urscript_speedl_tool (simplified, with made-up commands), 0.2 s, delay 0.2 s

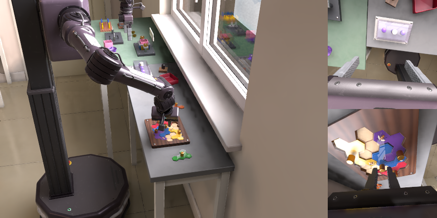R 15 894 1278, 4 87 50, -100 0 7, 22. L -194 702 1860, 0 100 0, 25 0 -97, 110. Base. Camera 936, 0 54 84, 100 -1 0

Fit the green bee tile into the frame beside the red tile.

right: speedl(in_tool([0.102, -0.056, -0.064, 0.01, 0.59, 0.00]), a=5)
right: rq_move(181)
left: speedl(in_tool([0.000, 0.000, 0.000, 0.00, 0.00, 0.00]), a=5)
left: rq_move(0)
set_base([0.000, 0.000, 0.00])
